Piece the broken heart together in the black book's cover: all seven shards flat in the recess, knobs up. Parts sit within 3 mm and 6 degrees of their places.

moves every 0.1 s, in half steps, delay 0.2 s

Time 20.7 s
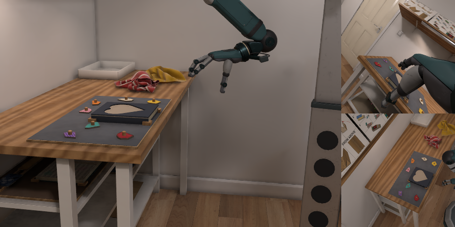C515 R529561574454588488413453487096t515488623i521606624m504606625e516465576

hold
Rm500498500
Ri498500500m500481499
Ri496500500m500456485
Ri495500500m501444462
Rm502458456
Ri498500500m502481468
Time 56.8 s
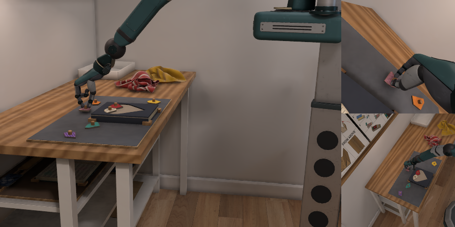C515 R421590615500600501401500513000t515536625i516559626m507544569e513478604

R498496487535438478500
R499500485540426475500
R499502485540420475500
R502504488535428478500
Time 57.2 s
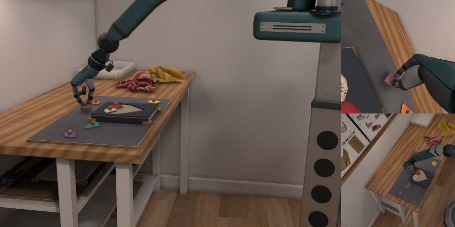C515 R421588613508595529406517471000t515536625i516559626m507544569e513480602

R504504491525442485500
R501504494516462491500
R500508498507482493500
R500506500503494496500
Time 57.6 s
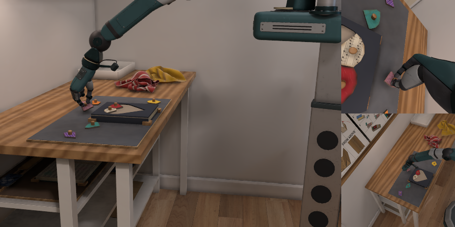C515 R421588612502586550430537439000t515536625i516559626m507544569e513486599

R502506500t501503499i500497499
Rt500501500i500499500
R500502500t500499500i500501500
R500502500t500497500i500503500
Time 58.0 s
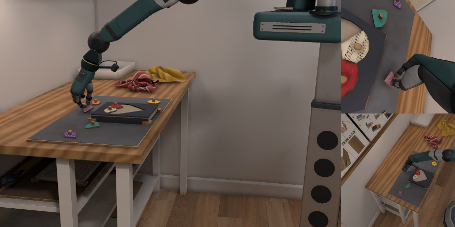C515 R421590612502586551432539438000t515536625i516559625m507544569e513488599

R500502500t500495500i500505500
hold
R500498500t500496500i500502500m500500502
R500494502i499500500m500499503
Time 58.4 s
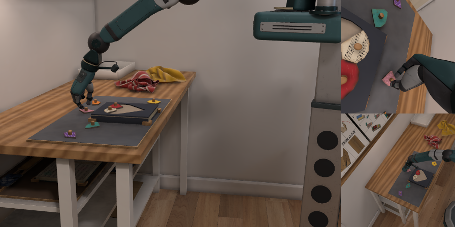C515 R421590612502586551432538438007t515532625i516564626m507544569e513489599

R500490502500502502500m500499503
R500486502495510503500m499500502
R499484504491524506500m499500502
R498488508481542513500
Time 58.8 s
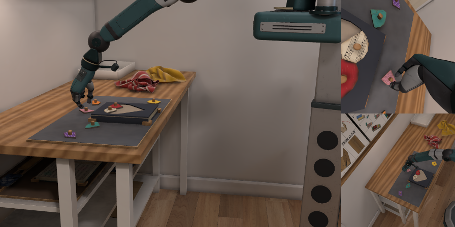C515 R421588612502586551431537439009t515530625i515564626m507543572e513487599

R498494510474560517500m500501502
R498496512465572522500
R499498514461578523500
R501498515461570523500
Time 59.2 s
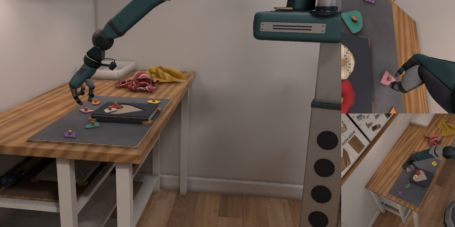C515 R420587613508595530407518469009t515530625i515564626m506543574e513479602

R502498513466558520500
R502498509475540513500
R503498507486524509500
R501500504493512505500
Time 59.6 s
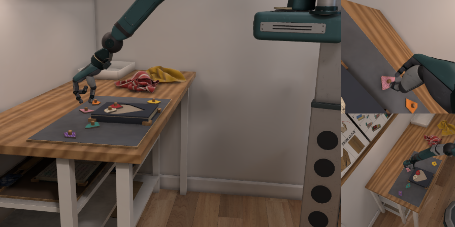C515 R420586615503600505400502508009t515530625i515564626m506544574e513475604

hold
R500502500
hold
hold
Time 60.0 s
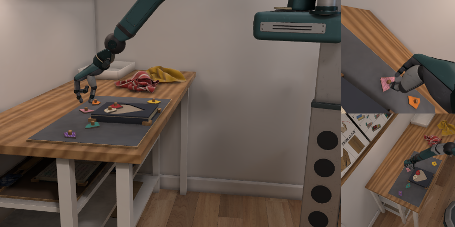C515 R421586615500600500401500515009t515530625i515564626m506544574e514474605

hold
R500502498
R500506498
R501514496500498500500
R501518496
R501520496
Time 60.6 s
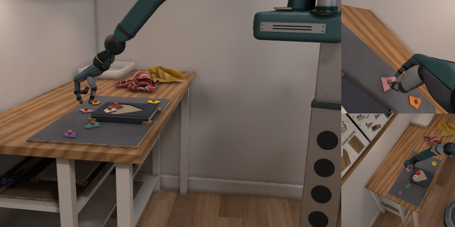C515 R421588615500600500401500515009t515530625i515564626m506544574e514475604

R500520498t500506500i501494500
R500516500
R500510500t500506500i501494500
Rt500505499i500495499m500500499
